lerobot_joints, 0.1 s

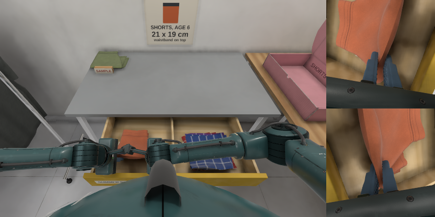R joints 54 15 -99 102 25 -73 7, 380 46 743, 42 18 -89, 90 1 43, 9. L joints 55 54 -100 121 24 -56 -3, 377 164 746, 42 -18 -89, -90 -1 -43, 12. Torso joints 391. Base. Head 0 48. Camera 108 0 1317, 67 0 -74, 0 -100 0
{"right_j1.pos": 54.0, "right_j2.pos": 14.5, "right_j3.pos": -99.1, "right_j4.pos": 102.4, "right_j5.pos": 24.8, "right_j6.pos": -73.5, "right_j7.pos": 6.6, "right_grip.pos": 8, "left_j1.pos": 54.5, "left_j2.pos": 53.8, "left_j3.pos": -100.4, "left_j4.pos": 120.8, "left_j5.pos": 23.5, "left_j6.pos": -55.6, "left_j7.pos": -3.1, "left_grip.pos": 11, "t1.pos": 390.5, "forward.pos": 0.0, "left.pos": 0.0, "turn_left.pos": 0.0, "pan.pos": -0.1, "tilt.pos": 48.0}

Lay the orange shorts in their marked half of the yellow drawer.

{"right_j1.pos": 54.1, "right_j2.pos": 14.5, "right_j3.pos": -98.4, "right_j4.pos": 100.8, "right_j5.pos": 29.5, "right_j6.pos": -72.0, "right_j7.pos": 4.7, "right_grip.pos": 6, "left_j1.pos": 55.6, "left_j2.pos": 53.1, "left_j3.pos": -100.8, "left_j4.pos": 119.1, "left_j5.pos": 29.4, "left_j6.pos": -54.9, "left_j7.pos": -5.6, "left_grip.pos": 8, "t1.pos": 390.3, "forward.pos": 0.1, "left.pos": -0.2, "turn_left.pos": 0.0, "pan.pos": 0.0, "tilt.pos": 48.0}
